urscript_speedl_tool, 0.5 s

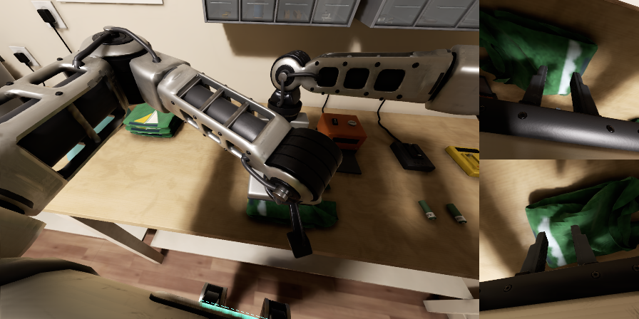R 92 334 301, -2 99 -12, 99 0 -14, 34. L 75 334 183, 5 94 34, -99 0 13, 34. Base. Head 12 49. Camera 427, 0 76 66, 100 0 0

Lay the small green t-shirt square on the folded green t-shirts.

speedl(in_tool([0.007, -0.062, 0.039, 0.00, 0.00, 0.00]), a=5) # right
rq_move(175) # right
speedl(in_tool([0.014, 0.061, 0.038, 0.00, 0.00, 0.00]), a=5) # left
rq_move(176) # left
set_base([0.000, 0.000, 0.000])
set_head([0.00, 0.00])
